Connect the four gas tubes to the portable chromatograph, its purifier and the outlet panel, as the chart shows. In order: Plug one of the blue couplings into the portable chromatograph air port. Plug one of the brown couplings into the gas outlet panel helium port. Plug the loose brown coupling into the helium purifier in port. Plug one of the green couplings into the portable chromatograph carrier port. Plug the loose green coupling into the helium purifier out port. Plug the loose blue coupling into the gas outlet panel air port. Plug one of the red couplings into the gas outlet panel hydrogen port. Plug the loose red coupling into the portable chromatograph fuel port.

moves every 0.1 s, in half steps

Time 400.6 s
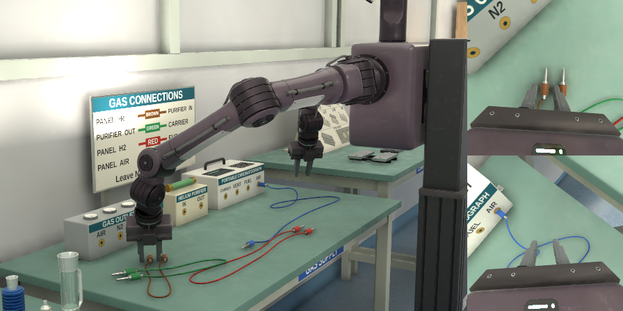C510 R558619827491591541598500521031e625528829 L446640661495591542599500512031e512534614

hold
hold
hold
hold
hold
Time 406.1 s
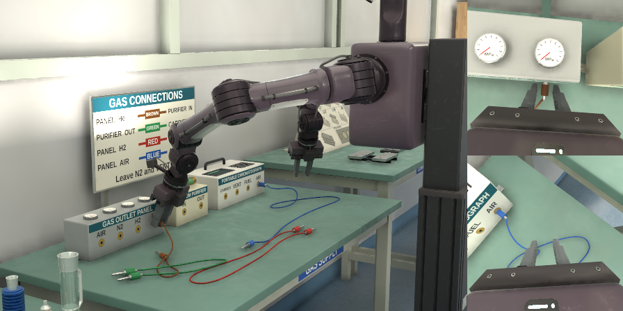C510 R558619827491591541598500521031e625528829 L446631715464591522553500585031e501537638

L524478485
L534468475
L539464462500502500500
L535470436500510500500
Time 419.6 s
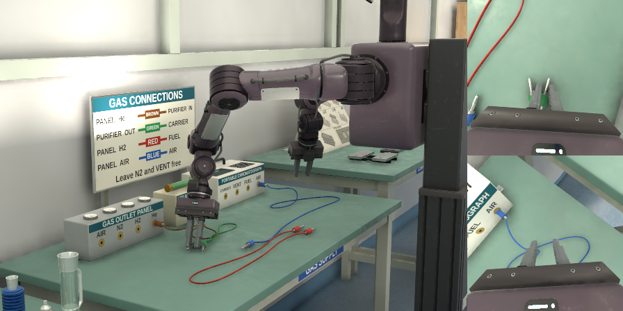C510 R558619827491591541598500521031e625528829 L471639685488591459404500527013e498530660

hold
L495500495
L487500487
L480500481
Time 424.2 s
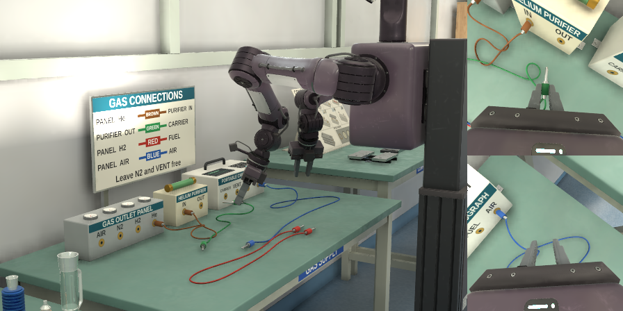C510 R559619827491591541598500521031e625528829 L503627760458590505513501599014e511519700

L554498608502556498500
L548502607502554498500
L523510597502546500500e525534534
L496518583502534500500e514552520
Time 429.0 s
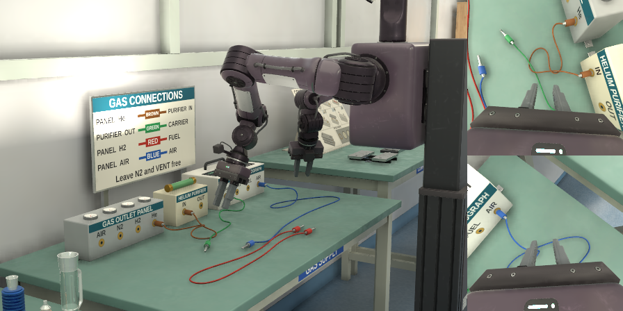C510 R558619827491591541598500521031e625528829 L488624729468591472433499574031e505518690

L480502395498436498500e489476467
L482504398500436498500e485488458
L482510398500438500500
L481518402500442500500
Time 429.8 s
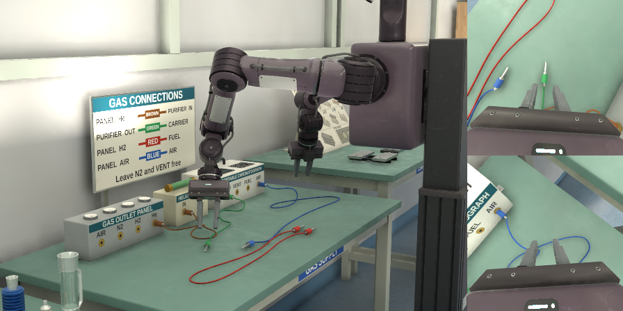C510 R558619827491591541598500521031e625527829 L481629695497591458400500507031e499520669

L500500492
hold
hold
L502510492
L502524484
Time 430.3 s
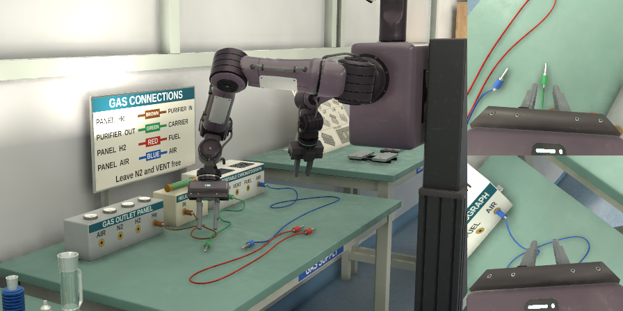C510 R558619827491591541598500521031e625527829 L481630694497591458400500507031e498520669

L503534478502502500500
L501536476
L502532482500502500500
L502526490
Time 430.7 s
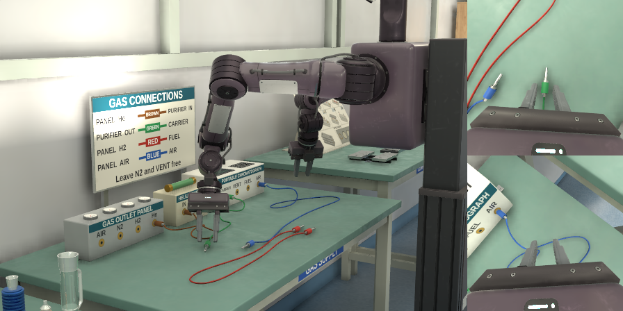C510 R558619827491591541598500521031e625527829 L481637690497591458400500508031e498524667

L501514496
hold
hold
L502498498500500502469
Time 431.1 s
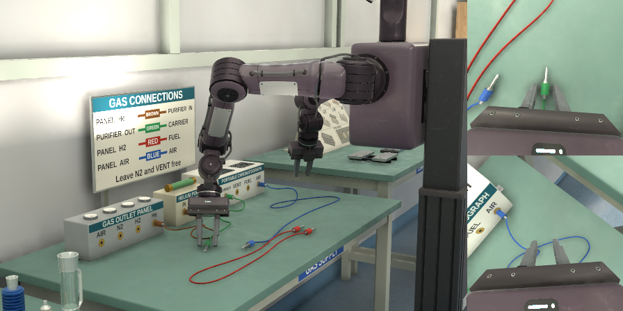C510 R558619827491591541598500521031e625527829 L481640689497591458400500508031e498526667

hold
hold
hold
hold
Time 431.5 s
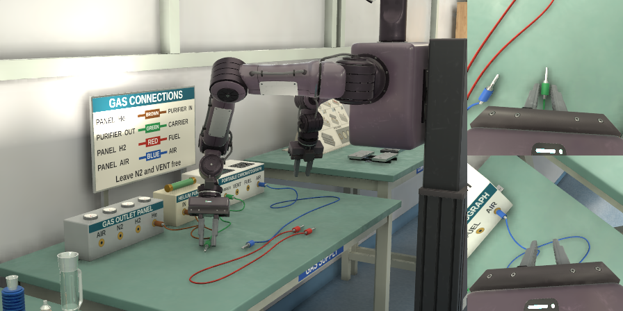C510 R558619827491591541598500521031e625527829 L481640689496590458400499508016e498526667

hold
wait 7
L501498496
hold
hold
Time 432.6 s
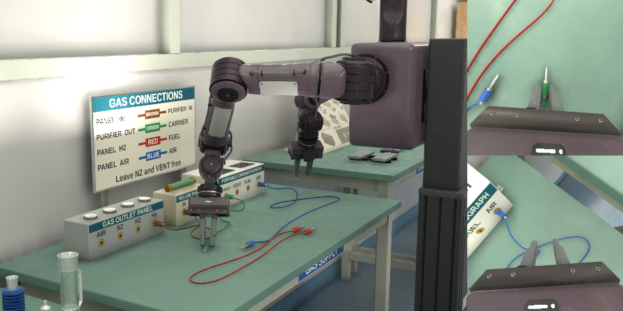C510 R558619827491591541598500521031e625527829 L481640689496590458400499508014e498526667

hold
L500482500e500488502
L502462500500502500500e500474498
L504442509500512500500e502464500
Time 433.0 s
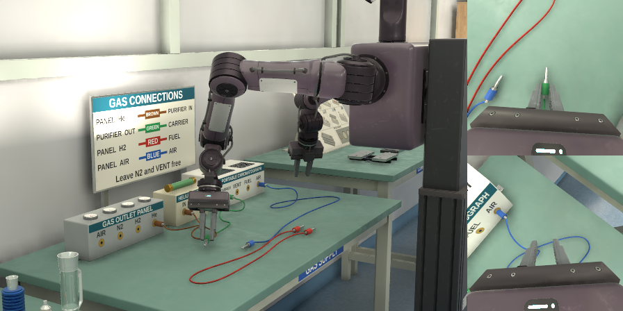C510 R558619827491591541598500521031e625528829 L481634689495590458401499510014e498523666

L507436522500524500500e505456507
L508456539498540500500
L511484554496552499500
L511498560498558502500
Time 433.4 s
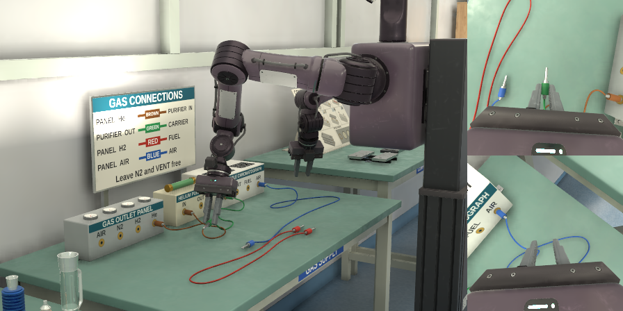C510 R559619827491591541598500521031e625528829 L483627697484590459407500536014e499516671

L513500560500560502500
L513498560498558502500
L513498560498558502500
L513500560500558502500e514486538
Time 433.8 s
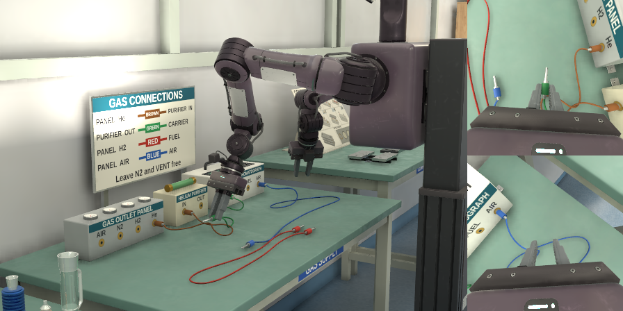C510 R558619827491591541598500521031e625528829 L486627711467589469432500573014e502514680

L513500562500560502500e510498529
L513498562500560502500e504510517
L515500561500558502500e499514504
L515500563502558502500e498518502
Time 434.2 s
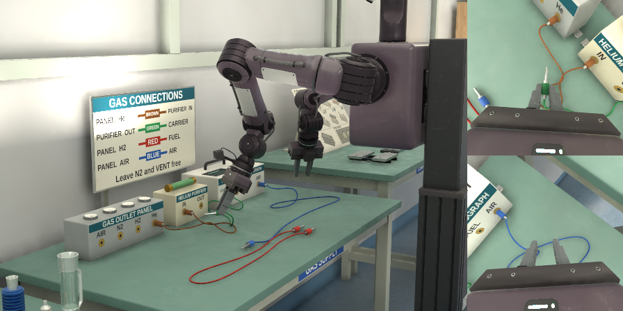C510 R558619827491591541598500521031e625528829 L489627727454588489477501597014e503514684

L517500563502558502500e494520490
L517500561502558502500e491524484
L517498563502558502500e492522488
L517500563502558502500
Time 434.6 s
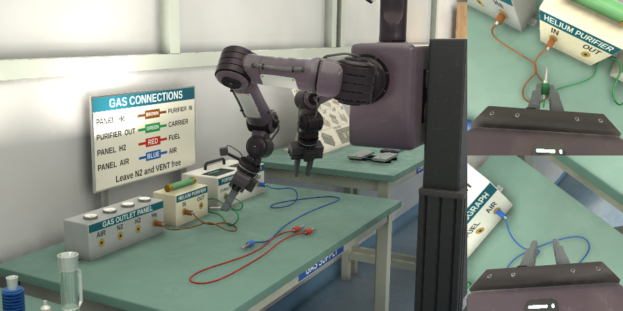C510 R558619827491591541598500521031e625528829 L492627740452588507515500599014e502519682

L514500565502558502500e497506495
L496510565502550502500e495520495
L474520562502536502500e500524500
L465522546502520500500e500530502
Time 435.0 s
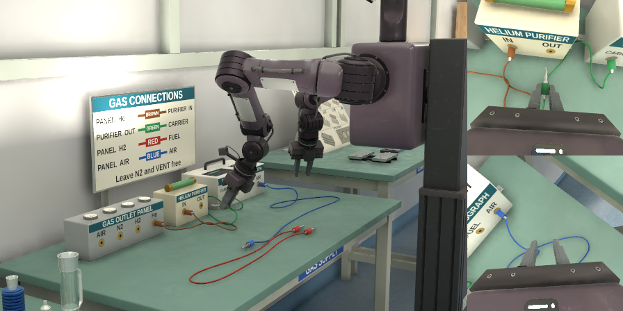C510 R558619827491591541598500521031e625527829 L490630756457587525551501586014e502522682

L470516526502508500500e497532497
L484508509e497524495
L494502499
hold
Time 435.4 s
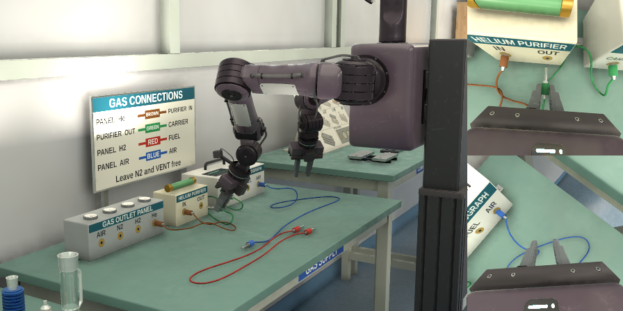C510 R559619827491591541598500521031e625528829 L487632758457586526553500585014e501526681

hold
L493498503
L484498509
L479498512
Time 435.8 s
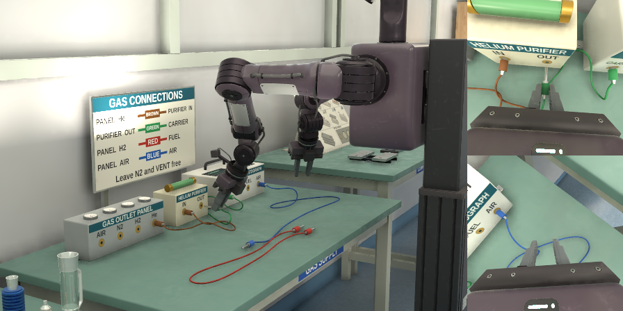C510 R558619827491591541598500521031e625528829 L485632759457586526553500585014e501526682

L479498512
L481498510
L481498510
L477496511
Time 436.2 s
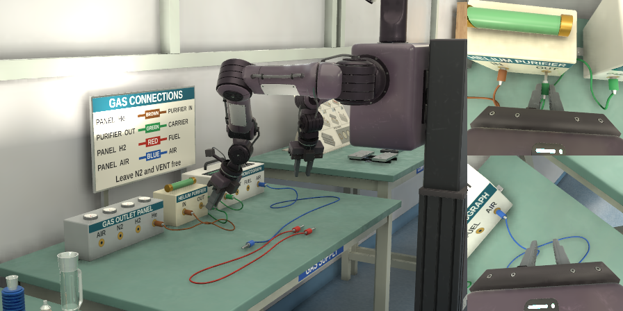C510 R559619827491591541598500521031e625528829 L480632762457586526553501585014e502527684

L479496510502500500500
L475496513
L475494513
L470494516
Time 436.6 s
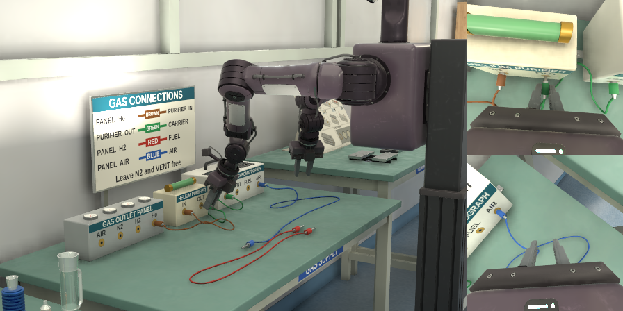C510 R559619826491591541598500521031e625528828 L479632763458587525553500585014e502527684

L465494521
L463494520505500505500
hold
hold
